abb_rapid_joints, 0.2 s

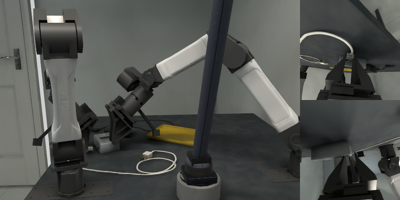R joints 58 39 81 22 55 -37, 283 199 41, -22 74 -64, -96 -29 0, 26. L joints -14 -11 139 48 58 -84, 280 297 21, 19 -51 -84, 95 32 2, 19. Camera -569 170 363, 97 -10 -22, -11 -99 -2
T_ROB_R: MoveAbsJ [57.7,38.7,81.1,21.9,54.5,-36.6], vmax, fine, tool0;
T_ROB_R: g_MoveTo 26.0;
T_ROB_L: MoveAbsJ [-13.7,-11.2,138.7,48.3,57.6,-84.2], vmax, fine, tool0;
T_ROB_L: g_MoveTo 19.1;

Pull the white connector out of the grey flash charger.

T_ROB_L: MoveAbsJ [-13.7,-11.2,138.6,48.8,57.5,-84.3], vmax, fine, tool0;
T_ROB_L: g_MoveTo 14.2;
